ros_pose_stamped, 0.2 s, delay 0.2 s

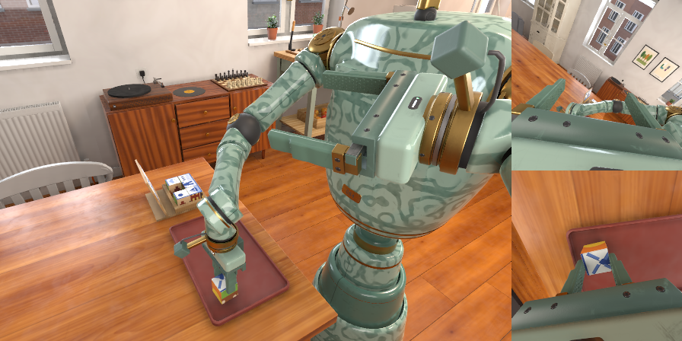R 480 -32 70, 1 -1 -100, 11 -99 1, 44. L 429 146 532, 38 -92 -7, -87 -38 30, 110. Base. Camera 638 394 649, -42 -74 -53, -87 49 0
right_pose: {position: {x: 0.4804, y: -0.0317, z: 0.0704}, orientation: {x: 0.998, y: 0.056, z: 0.005, w: 0.005}}
right_gripper: {position: 0.0439}
left_pose: {position: {x: 0.4290, y: 0.1456, z: 0.5323}, orientation: {x: 0.664, y: -0.307, z: 0.502, w: 0.462}}
left_gripper: {position: 0.1100}
base: {forward: 0.0000, left: 0.0000, turn_left: 0.000}

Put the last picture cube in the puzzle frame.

right_pose: {position: {x: 0.4785, y: -0.0858, z: 0.1278}, orientation: {x: 0.999, y: -0.048, z: 0.002, w: 0.003}}
right_gripper: {position: 0.0339}
left_pose: {position: {x: 0.4288, y: 0.1452, z: 0.5325}, orientation: {x: 0.664, y: -0.308, z: 0.502, w: 0.461}}
base: {forward: -0.0001, left: -0.0001, turn_left: 0.000}
